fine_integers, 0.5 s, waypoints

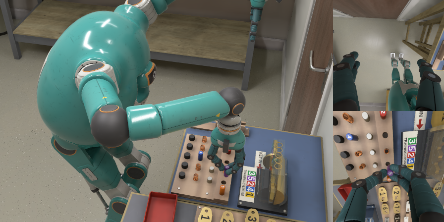R 474 -343 71, 4 0 -100, 100 -3 4, 3, tips 0 -10 145, 12 11 146, -12 9 146. L 495 223 203, 0 0 -100, 0 -100 0, 126, tips 0 75 145, 12 -74 147, -12 -74 147. Base. Camera 492 -1180 974, -17 74 -65, 98 22 0
47426,-34306,7061,22319,21725,446,317,0,-1019,14501,1152,1094,14612,-1151,922,14618,49511,22300,20321,31415,24,6,12610,0,7515,14544,1152,-7408,14653,-1151,-7408,14653,0,0,0

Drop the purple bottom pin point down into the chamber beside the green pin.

55477,-31816,18306,22264,21676,375,0,0,-419,14267,1152,606,14427,-1152,518,14425,49522,22312,20309,31413,23,5,12610,0,7515,14544,1152,-7408,14653,-1152,-7408,14653,0,0,0
